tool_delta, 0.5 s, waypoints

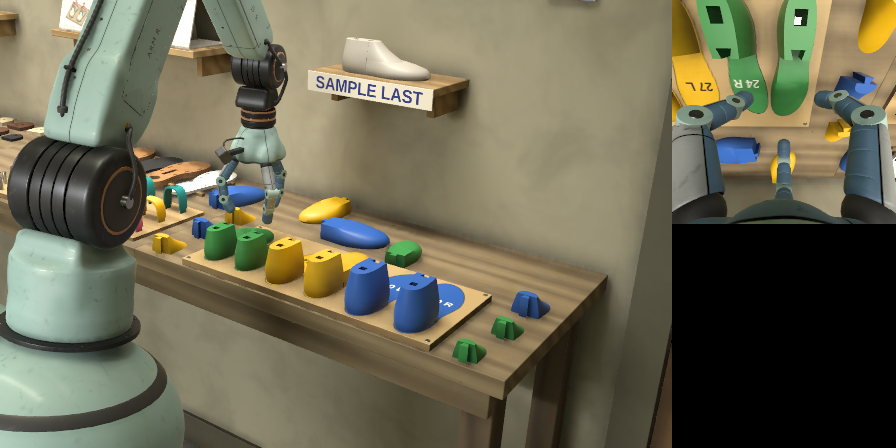R -124 473 1328, -1 100 2, -44 -2 90, 78, tips 0 -47 147, 41 23 147, -41 23 146. Base. Camera 552, 1 35 94, 100 -3 0

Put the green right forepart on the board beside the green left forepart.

R461478490497498579501t500500500i500500500m499500500 B500500500
